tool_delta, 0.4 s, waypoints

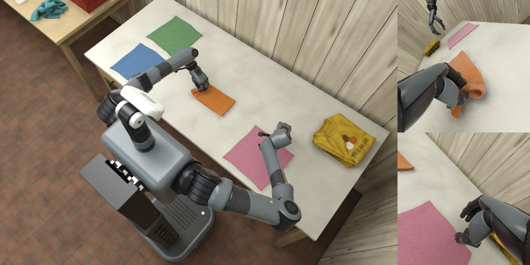R 329 1319 617, 0 100 1, 45 -1 89, 38, tips 16 20 123, 26 74 124, 6 74 125, -15 74 121. L -55 1405 972, 3 100 -3, -75 4 66, 3, tips 17 -42 121, 25 -61 125, 6 -61 125, -13 -55 121. Base. Camera 2230, -4 90 44, 100 4 0

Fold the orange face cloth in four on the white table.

R500500500500500500499t500500500i500500500m500500499r500500500 L500491478498500500497t504473486i498521491m500512495r500501500 B500500500
